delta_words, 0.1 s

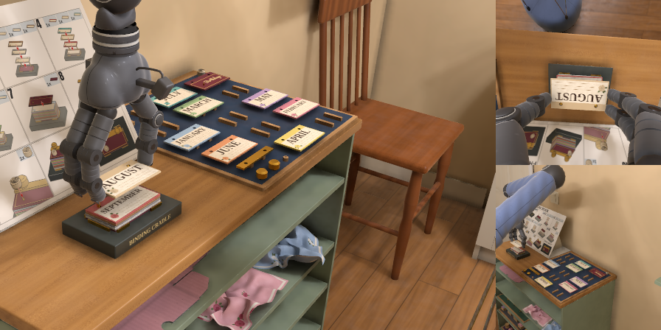R -151 458 838, 0 100 0, -52 0 -85, 96, tips 0 -59 177, 15 59 178, -15 59 178. Camera 1346, 3 46 89, 100 -7 0

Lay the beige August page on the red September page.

R down 3 tipaway 0 close 15t500508500i500494500m500495500
